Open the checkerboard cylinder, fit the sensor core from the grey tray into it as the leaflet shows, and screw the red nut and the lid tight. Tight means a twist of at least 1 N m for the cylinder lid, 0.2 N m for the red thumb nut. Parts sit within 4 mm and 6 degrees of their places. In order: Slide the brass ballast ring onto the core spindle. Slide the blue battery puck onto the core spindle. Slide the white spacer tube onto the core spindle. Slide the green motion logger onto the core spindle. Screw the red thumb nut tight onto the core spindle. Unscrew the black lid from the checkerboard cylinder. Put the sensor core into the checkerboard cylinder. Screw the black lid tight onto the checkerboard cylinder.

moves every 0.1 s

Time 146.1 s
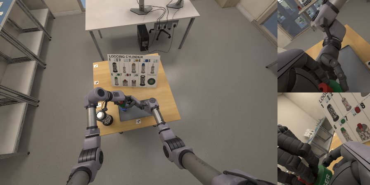C566 R470695313405506468469513594033t515513624i523578625m505545563r488543555l472540551e544648239 L469686312500600499406500466019t520469624i522437625m505434626r488459557l472461552e446645229 E489566

Lt498508500i501493500m500493500r500500502l500501502
Lt496512499i501490500m500490499r500501505l500501504
Lt496509500m500494500r500501506l500501505
Lm500498500r500500506l500501505
Lt499500500r500500504
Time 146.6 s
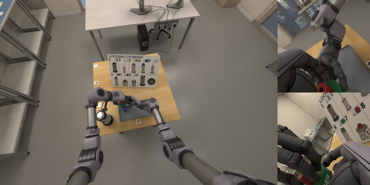C566 R470695313405506468469513594033t515513624i523578625m505545563r488543555l472540551e544648239 L469686312500600499406500466039t515481624i523427625m505426625r489460564l473462558e446645229 E489566

L500499500t500499500l500500502
R499501499 L500491500l500500501
R498499500 L500483500
R499499500499500500500 L500480500
L500482499
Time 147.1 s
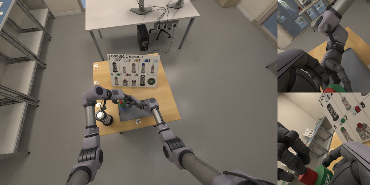C566 R470695313405506468469515594033t514514624i523578625m505545563r488543555l472540551e544648239 L469679312500600500406500466038t515480624i523427625m505426625r489460566l473463559e446645229 E489566

L500489500500500500500
R499500500
Rt503525496i498479496
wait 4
L500500501
hold
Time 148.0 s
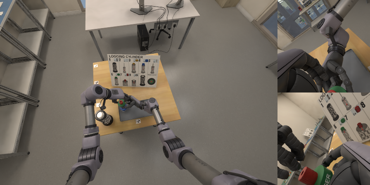C566 R470695313405506468469515594033t514514624i523579625m505545563r488543555l472540551e544648239 L469677312500600500406500466038t515480624i523427625m505426625r489460566l473463559e446644230 E489566

hold
hold
Rt502512499i499489499 Lt500504500i500496500m500496500
Rt500499500i500499500 Lt500508500i501492500m500493500
Ri500501500 Lt500511500i501490500m500490500
Lt500512500i501489500m500489500
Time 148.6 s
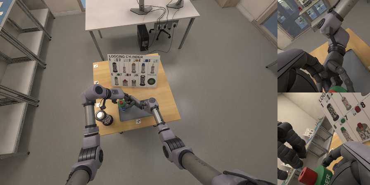C566 R470695313405506468469514594036t514512624i523580626m505545563r488543555l472540551e544648239 L469677312500600500406500466052t515486624i524420625m505420625r489460566l473463559e446644230 E489566

Rt500501500i500501500
Rt500499500i500501500
Rt500495500i500505500m500500501r500500501
Rt501491500i501508500m500499505r500498505l500499504
Rt501490500i501510500m500498507r500497506l501498505
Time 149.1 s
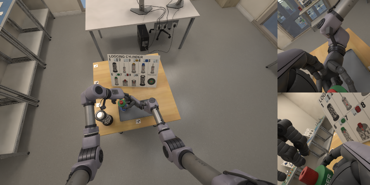C566 R470695313405506468469514594045t514505625i524587626m505544566r488541558l473539553e544648239 L469677312500600500406500466068t515495624i524412625m505412625r489460566l473463559e446644230 E489566

Rt501492500i501509500m500498508r500497507l501498506
Ri500505500m500500506r500499506l500499505
Rm500500502
R507499502m500501503 L499499495500503500500
R521498506501500500500m500501503 L498497486500509500500
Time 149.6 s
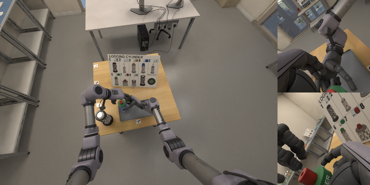C566 R472694314405506468469514594054t515499624i525593626m505543573r489540565l473538559e545648239 L469677310500600500405500469068t515495624i524412625m505412625r489460566l473463559e446644230 E489566

R532498508r500500501 L498496480500513500500
R535498508m500500501 L498496479500514500500
R535498499501503500500 L497496478500515500500
R533501483503507500500 L498496479500514500500
R530504468504509499500 L499498482499511500500
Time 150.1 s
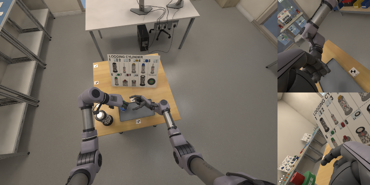C566 R491694312404509475476511596054t515499624i525593626m505544575r489540566l473538559e557651232 L468675298500600501400500495068t515495624i524412625m505412625r489460566l473463559e445646226 E489566

R528505461504510498500 L499499492
R526505459504511498500
R525506459505511499500 L500500500
R525506459505511499500
R525505459504511498500
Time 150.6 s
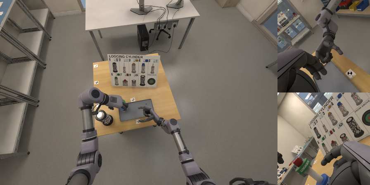C566 R505697290401514496496503600054t515499624i525593626m505544575r489540566l473538559e569652202 L468675297500600500400500498068t515495624i524412625m505412625r489460566l473463559e444646225 E489566

R519504467503509499500
R509502484
R501500498501501500500
R500500501
R500501499 L500500500
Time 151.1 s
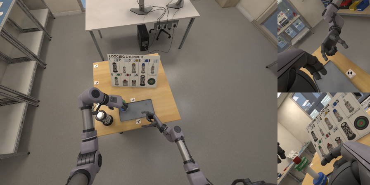C566 R509698284401515502502500600054t515499624i525593626m505544575r489540566l473538559e573649192 L468675297500600500400500498068t515495624i524412625m505412625r489460566l473463559e444646225 E489566

hold
B500504498
B498513493
B496526487
B495539480
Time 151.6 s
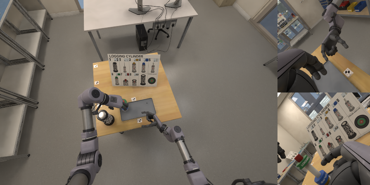C566 R507700281401516503503500600054t515499625i525593626m505544575r489540566l473538559e572651190 L466676295500600500400500498068t515495624i524412625m505412625r489460566l473463559e444648223 E489566

B494549475
B493556472
B493560469
B493559469
B494556471
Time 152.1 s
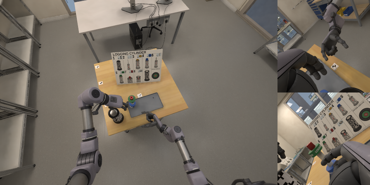C566 R511700286401515504504500600054t515499625i525593626m505544575r489540566l473538559e577651195 L470676300500600500400500499068t515495624i524412625m505412625r489460566l473463559e448648229 E489566

B495549475
B495539480
B496527485
B498513493
hold
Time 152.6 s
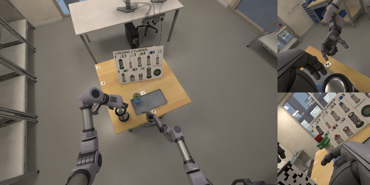C566 R509699284401515502502500600054t515499624i525593626m505544575r489540566l473538559e573650192 L467675297500600500400500497068t515495624i524412625m505412625r489460566l473463559e444647225 E489566

hold
hold
hold
hold
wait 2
Rt500499500i500502500m500500505r500500501
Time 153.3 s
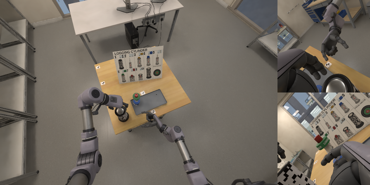C565 R509696283401515504504500600054t515499624i525593626m505544575r489540566l473538559e572647190 L468672297500600500400500499068t515495624i524412625m505412625r489460566l473463559e444644225 E489566

Rt500495500i501506500m500504522r500499516l501498507
Rt500491499i501509499m500526542r500514542l500502530
Rt500491499i501509499m500551544r497544553l495528547
Rt500494499i501506499m500557527r495559538l488560537
Rm500534507r496552514l487561513
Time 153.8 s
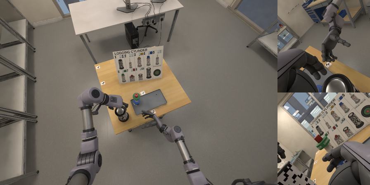C565 R509696283401515504504500600096t515488623i526605624m505596627r486587624l465578610e572647190 L468672297500600500400500499068t515495624i524412625m505412625r489460566l473463559e444644225 E489566

Rm500517499
Rr499512498
Rl499504498 Li500499500
Rm500502500 Lt500502501i500496501m500498500r500500502
Lt500508500i501491501m500493500r500501516l501502507
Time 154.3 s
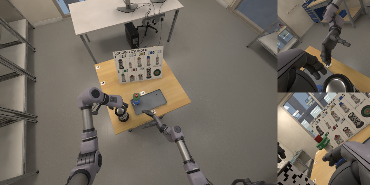C565 R509696283401515504504500600096t515488623i526605624m505606625r484606622l460602603e572647190 L468672297500600500400500499071t515496625i524409626m505411625r489460567l473463559e444644225 E489566

Lt500513500i501489501m500487501r500487542l500497529
Lt500514498i501490499m500485500r497457553l495472547
Lt500510498i501492498m500489499r495441538l488440537
Lm500494499r496449514l488439514
Lr498475501
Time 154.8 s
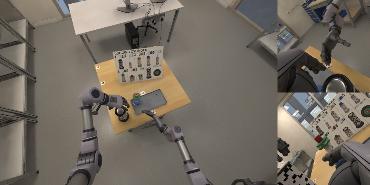C565 R509696283401515504504500600096t515488623i526605624m505606625r484606622l460602603e572647190 L468672297500600500400500499096t515512623i525399626m505394625r485402623l462405607e444644225 E489566

Lr499487498l497487495
Ll499496498
hold
hold
R483505508500500502500 L501506494500507500500
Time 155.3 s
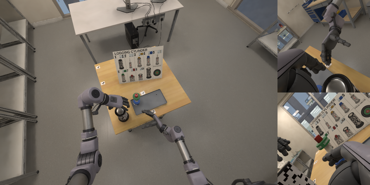C565 R509696283401515504504501600096t515488623i526605624m505606625r484606622l460602603e572647190 L468673296500600500400500500096t515512623i525399626m505394625r484394622l460398603e444644225 E489566

R465510517500500505500 L502512488500514500500
R457511520500500506500 L500515491500516500500
R460511519500499504500 L500518495500516500500
R462510516500496503500 L500520498500516500500
R461509513500492502500 L499521499500517500500
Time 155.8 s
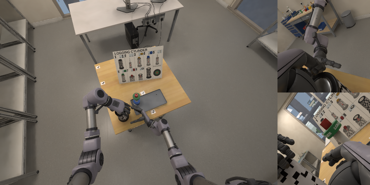C565 R486702293400506499500501600096t515488623i526605624m505606625r484606622l460602603e556650207 L468683293500600500405500531096t515512623i525399626m505394625r484394622l460398603e446644226 E489566

R463507509500489501500 L498520500500516500500
R465507506500487500500 L499519499500515500500
R467505502500487499500 L500512500500509500500
R471504499500488499500 L500504500500503500500i500495498
R473504496500490499500
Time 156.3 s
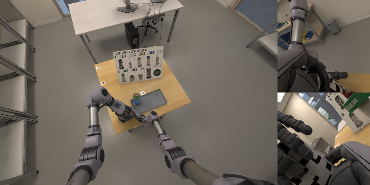C565 R468705294403505477477500597096t515488623i526605624m505606625r484606622l460602603e545648227 L468689292500600500412500547096t515512623i526398626m505394625r484394622l460398603e447642230 E489566

R476503496500492499500 L500500500
R486502497500495499500
Li500496499
hold
R500500500500500500500
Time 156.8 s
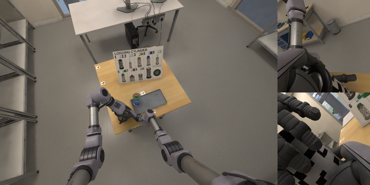C565 R463705293404506472472500596096t515488623i526606624m505606625r484606622l460602603e541646234 L468689292500600500412500547096t515512623i526395624m505394625r484394622l460398603e447642230 E489566

R500500500
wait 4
R501500500 L501500500
hold
hold
hold
Rt500504501
Rt500508501i500497501m500496500r500496500l501498502
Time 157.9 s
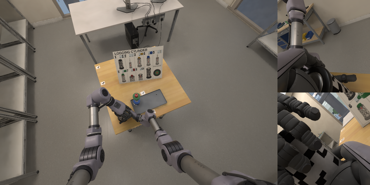C565 R463705293404505472471500596096t515490624i526606624m505606625r484606622l460602603e542646234 L468689293500600500412500547096t515512623i526394624m505394625r484394622l460398603e447642230 E489566

Rt500508501i500495501m500495500r500495500l501497502
Rt500506500m500495500
Rt500505500i500495500m500495500r500496500l501497502
Rt500505500i500495500m500495500r500495500l501496502
Rt500506500i500495500m500495500 Lt500499500
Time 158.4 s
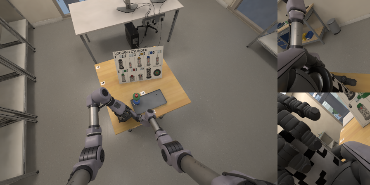C565 R463705293404505472472500596081t515501624i525597625m505598625r485598622l461597606e542646234 L468689293500600500412500547096t515512623i526394624m505394625r484394622l460398603e447642230 E489566

Rt500506500i500495500m500495500r500495500l500501499
Rt500507500i500495500m500495500r500495500
Rt500507500i500495500m500495500r500495500 Lt500501500
Ri500495500m500495500r500495500
Rt500499500i500495500m500495500r500495500
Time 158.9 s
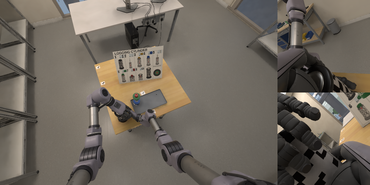C565 R463705293404506472471500596066t515508624i524589625m505590625r485590622l462596606e542646234 L468689292500600500412500547096t515513623i526394624m505394625r484394622l460398603e447642230 E489566

Ri500495500m500495500r500495500
Ri500495500m500495500r500495500
Ri500495500m500495500r500495500
Ri500495500m500495500r500495500
Ri500495500m500495500r500495500
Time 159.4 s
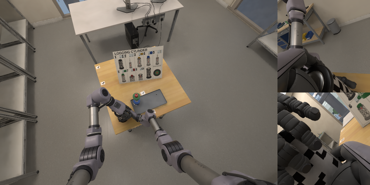C565 R463705293404505472472500596061t515506624i524582625m505583625r486583622l462595606e542646234 L468689293500600500412500547096t515513623i526394624m505394625r484394622l460398603e447642230 E489566

Ri500499500m500495500r500495500
Ri500501500m500495500r500500499
Rm500495500r500501500
Rt500502500i500499500m500501500r500499500l500498501
Rt501518499i499491499m500497499r500497500
Rt502534495i499483498m500492498r500496500l500497501
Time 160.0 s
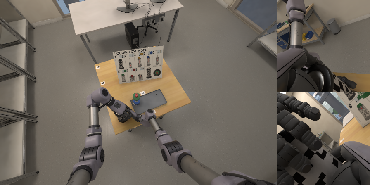C565 R463705293404505472471500596057t515507624i523580625m505579625r486582622l462594607e542646234 L468689292500600500412500547096t515513623i526394624m505394625r484394622l460398603e447642230 E489566

Rt503542491i498479496m500488497r500494499l500497501
Ri498479496m500488497r500493499l500498501
Rt503539490i498476495m500485496l501491503
Rr501492499l501491503
Rl500497501
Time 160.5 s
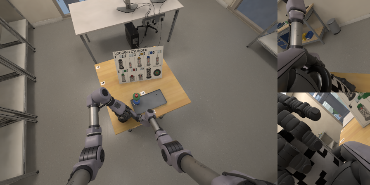C565 R463705293404506472472500596050t516512623i523578624m505576625r486580621l463591608e542646234 L468689293500600500412500547096t515513623i526394624m505394625r484394622l460398603e447642230 E489566

Ri498478496l500497501
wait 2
Lt500487502i500501500m500510500r501507501l502508504
Rt501539491l500497501 Li500503501m500513501r501511501l503513506
Li500504501m500512500r501510501
Lt500491500i500505501r501508500l502507503
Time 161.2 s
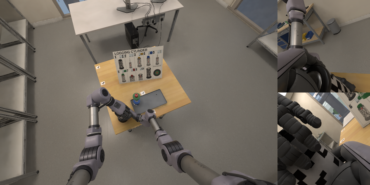C565 R463705293404506472471500596050t516512623i523578625m505576625r486580621l463592608e542646234 L468689293500600500412500547083t515500625i526398625m505407626r485404623l463410609e447642230 E489566

Lt499492499r501507499l500502501
Lt499495499i500504500
Rt500539491l499497501 L500500500t499499499i500505500
Lt499503500i499505500l500499499
Rl499497501 Lt499506500i499506500
Rl499498501 Lt500506501i499506500l500498499
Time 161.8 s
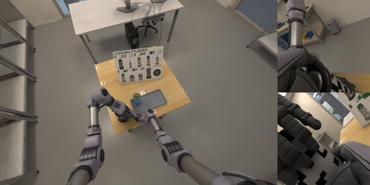C565 R463705293404506472472500596050t516512623i523578625m505576625r486580621l462592608e542646234 L468689293500600500412500547077t514499624i525407626m505408625r485410622l464413610e447642230 E489566

Lt501503501i499505500l499496499
Rl499498501 Lt501499501
Rl499499500 L500501500t501496500
R500502500l499498501 L500504499t501494500i500501500l500499500
R500504500l499497501 L499507498t501493499
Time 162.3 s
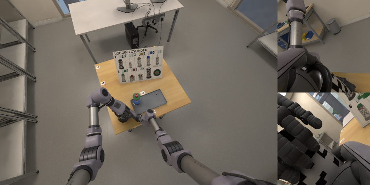C565 R463705293404506472472500596050t515512623i523577625m505576625r486581621l462593607e542646234 L468690292500600500412500547075t515499624i524412626m505408625r485410622l463410609e447642230 E489566

R501504500l499497501 L499509497499500501500t500494499
R501504500l499499500 L499509497t499497500l500501500
Rl500494502 L499510497t498501501l500502500
Rt503540490m500488497r500495500l501493502 L499511496t498506501l501503500
L500509497499500501500t498506501i500503500
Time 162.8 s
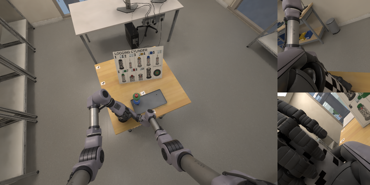C565 R463706293404505472472499596049t516512623i523577625m505576625r486580621l463590608e542646235 L467693292499600500412500547078t514501624i524410625m505408625r485410622l463413609e446642229 E489566

L500509497t500503501i499506500
Lt501495502i499508500
Lt503485503i499509500
L500509497
L500513496
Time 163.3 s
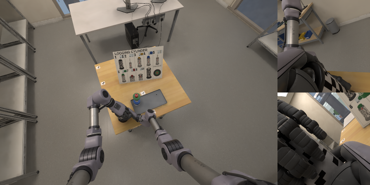C565 R463706293404505472472499596049t517512623i523577625m505575625r486580622l463589609e542646235 L467693292499600499412499547079t515504624i524413624m505408625r485410622l464414609e446642229 E489566

L499516494498499501500
L499516494t500490502i500498501
L499516495i500501502
Rt501540490r501494499l500497501 L500515496499500501500t499490502i500504502m500501500
Li499508502m500502500
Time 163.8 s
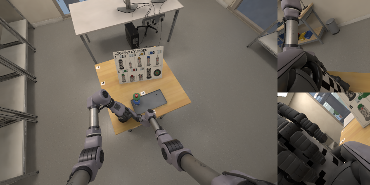C566 R462708293405505470470499595049t517512623i523577625m505575625r486580622l463589609e542648237 L466696292499600499411500546082t515504624i525408625m505407625r485410622l464414609e447645229 E489566

L500515496499498502500t499490502i499510502m500503500
L500518495499493502500t499489502i499513502r500501501
L500521494498487502500
L500521494498483502500
L501519496498482503500t503488502i500499498m500499500r500503500
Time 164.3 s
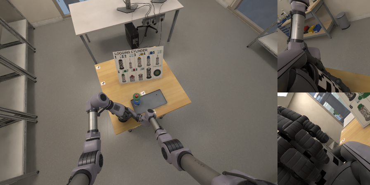C566 R463708294405506470470499595049t517512623i523577625m505575625r486580622l463590609e542648237 L467697291500600499404500529078t514505624i524416627m505409625r485407622l464413609e446647225 E489566

L501519496497481504500i501493498m500498501r501506500l500501501
L500518496497482504500t503490502i501493497r501510500l501504502
L499518495497487503500i501493497m500501501r501513500l501506502
Lt499491502i500498499m500505501r501514501l501507502
Lt495490502i500502501m500507500r501511502l501507501
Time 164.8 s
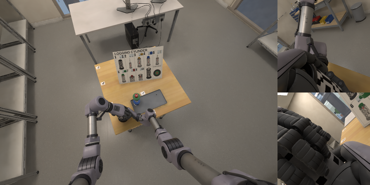C565 R463706293405505470470499595048t516513623i523577625m505575625r486580622l463590609e542645237 L468695290500600501401500515083t518505624i525407623m505407626r486413621l464415610e445646219 E489566

hold
L496518495495495503500
Rt501539491l500495501 L497519495495489503500
L498521495494483503500i500502501m500496500r500497500l498493498
L498522494494480503500t495487502m500494499r500496500l498489497
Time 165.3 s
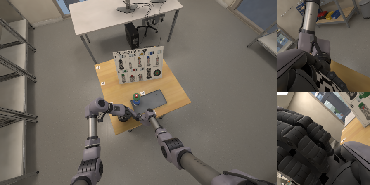C565 R463706293405505470470499595047t515514623i523577625m505574625r486580622l463590608e542645237 L469695290500600501400500502082t515506624i524411625m505407625r485407621l464413609e445647216 E489566

L497521494494479503500t494487502m500493499r500497501l498490497
Rl500494502 L497521494494479503500t495488502m500497499r501505502l499498500
L496521494494480503500t498489502m500502500r501511503l501506503
Rm500492497r501495499l500492502 L495521493493485502500t502490502m500508501
hold
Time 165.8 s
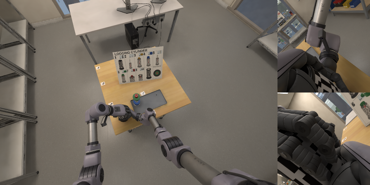C565 R462706293405506468468499595043t514516622i523576624m505572625r487577621l463591608e541645238 L470695291499600502402500480081t513505624i524412626m505407625r485403621l462404606e446649209 E489566

Lt506489502m500505501
Rt505536492r500495499l500492502 Lm500503501
Rl500492502 L493521492493492501500t504490502m500501501
Rl500492502 L494521491493486501500t499490502m500499500
Rl500492502 L495522491493480501500t495490502m500497500
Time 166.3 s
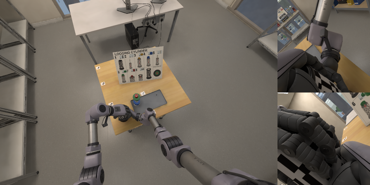C565 R462706293406505468467499595043t514516622i523576624m505571625r487577621l463590608e541645239 L470695291498600502404499473079t520504624i524412626m505409626r485406622l462406607e447649208 E489566

L496522492494478500500t490489502m500496499
L496521491494478500500m500499499
L496521491494478499500m500502499
L496522491494478499500m500505500
L496522491494484499500m500506501
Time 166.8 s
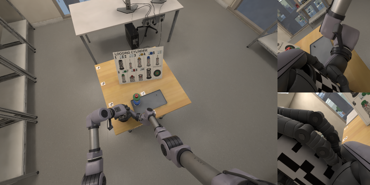C565 R462706293406505467467499594042t514516622i523576624m505570625r487576621l463590608e541644239 L471695291497600502415499447083t512508623i524412626m505408625r485404621l462407608e450650201 E489566

Lm500506501
hold
hold
L495522491494485498500
L496522491494478498500
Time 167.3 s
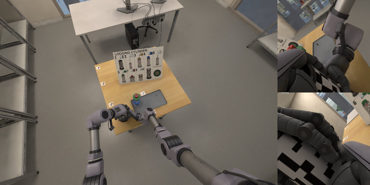C565 R462705293406505466466499594042t514516622i523575624m505570625r487576621l463590608e541644240 L471695291497600502420499440083t512509623i524412626m505411625r485404621l462407608e451651200 E489566

L497522491494477498500
L497522491494476498500
L497523491494476498500
L497523491494478498500
L496523490494485497500
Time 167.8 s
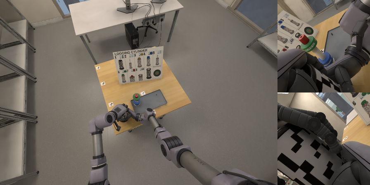C565 R462706292405505468468499595042t515516622i523575624m505570625r487576621l463590608e541644239 L472695292497600500442499418082t515508623i524412626m505411625r485405622l462408608e456651194 E489566

L496523490495492497500
hold
Lm500497500
L496521490m500494500
L497516492496501497500m500493500
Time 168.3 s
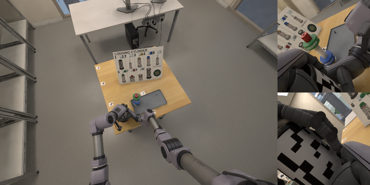C565 R462706292405505470470499595042t515516622i523575624m505570624r487576621l463589608e541645237 L472695292497600500445498416084t516507624i524412626m505405625r485405622l463408608e457651193 E489566

L499510494497504497500
Rt502536492r500495500 L500504497498506496500m500502500
L501499500499506496500m500508501
L500498501500504497500
L500499500
